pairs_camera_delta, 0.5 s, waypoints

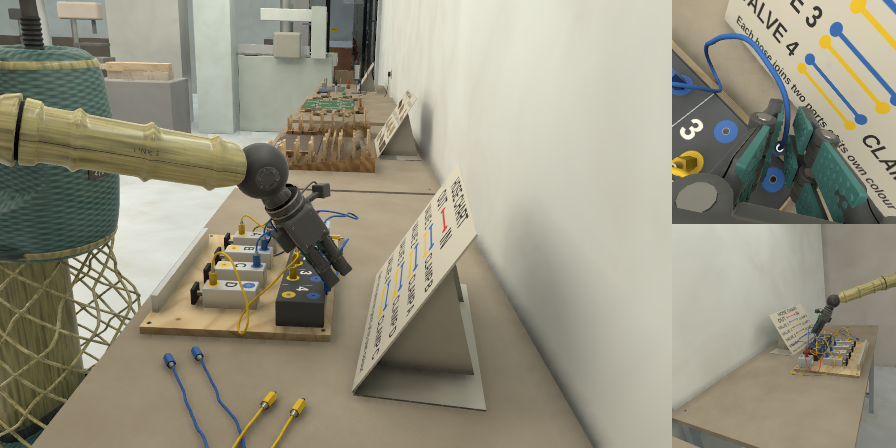R -5 80 969, 48 70 52, 47 30 -83, 13. Base. Camera 501, 3 -94 -33

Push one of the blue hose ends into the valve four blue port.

position x=-7 y=-26 z=-12 rotation rx=+0.5 ry=-15.6 rz=-4.0 grip=-5 | base forward=+0 left=+0 turn_left=-0.1
